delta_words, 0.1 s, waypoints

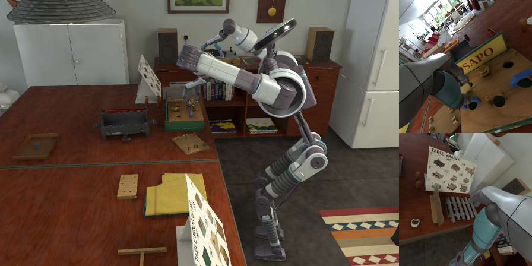R 101 659 2444, 0 100 0, -83 1 55, 119, tips 22 -30 142, 30 146 143, 6 147 144. L -45 830 2001, -10 99 -9, 98 11 19, 10, tips 22 -42 153, 33 -74 154, 9 -71 154. Base. Camera 1069, 1 47 88, 100 -1 0

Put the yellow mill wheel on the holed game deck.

R right 0 ccw 1t500500500i500500500m500500499 L right 11 down 16 away 46 tipaway 1 cw 1 close 10t501490497i500503499m500506497 B500500500
